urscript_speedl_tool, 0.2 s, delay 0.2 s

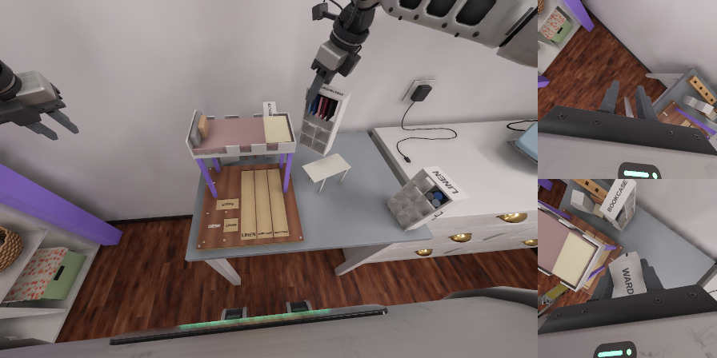R 124 239 460, -22 96 19, 64 -1 77, 44. L -470 258 332, -20 94 28, 82 0 57, 29. Base. Head -5 53. Camera 538, 0 80 60, 100 0 0

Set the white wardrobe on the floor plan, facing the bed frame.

speedl(in_tool([-0.087, -0.215, -0.027, 0.38, 0.01, -1.24]), a=5) # right
rq_move(177) # right
speedl(in_tool([0.000, 0.000, 0.000, 0.00, 0.00, 0.00]), a=5) # left
rq_move(187) # left
set_base([0.000, 0.000, 0.00])
set_head([0.00, 0.00])
